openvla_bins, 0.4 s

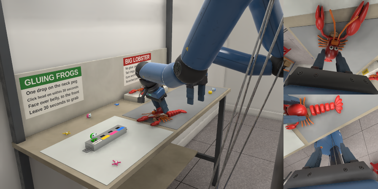R 239 24 1023, 4 96 26, 80 -19 58, 61. L 96 67 1091, 38 76 53, -61 -22 76, 37. Base. Camera 428, -1 -96 -29

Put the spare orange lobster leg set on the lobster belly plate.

128 128 128 128 128 128 165 130 133 129 128 128 128 72 128 128 128
